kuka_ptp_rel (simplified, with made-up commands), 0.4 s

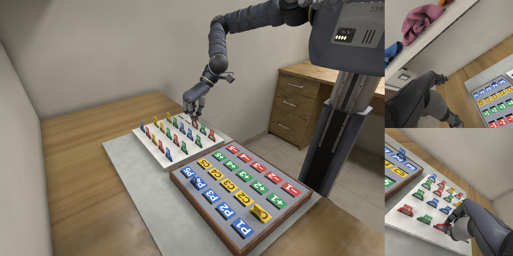R joints 43 74 -72 120 24 -57 77, 481 -335 937, 6 0 -100, 98 -18 6, 0, tips 15 38 125, 16 53 126, 6 44 74, -10 40 66, -22 39 59. L joints 102 25 -66 90 67 -102 58, 580 81 1328, 0 0 -100, -100 0 0, 96, tips 15 12 123, 21 -106 124, 4 -106 125, -13 -107 122, -28 -104 102. Torso joints 799. Base. Camera 917 211 1325, -52 -67 -53, -78 63 -3

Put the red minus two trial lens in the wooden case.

R: PTP_REL {A1 8.33, A2 -3.41, A3 0.63, A4 6.20, A5 6.47, A6 -12.23, A7 -1.23}
R: SET_thumb({thumb_x 0.5, thumb_y 4.1, thumb_z -0.6})
R: SET_index({index_x 0.3, index_y -3.6, index_z -0.3})
R: SET_middle({middle_x 0.4, middle_y 0.5, middle_z -4.9})
R: SET_ring({ring_x 0.1, ring_y 0.0, ring_z -2.9})
R: SET_little({little_x 0.1, little_y 0.0, little_z -2.6})
L: PTP_REL {A1 -0.08, A2 -0.01, A3 -0.04, A4 -0.21, A5 -0.05, A6 0.14, A7 -0.16}
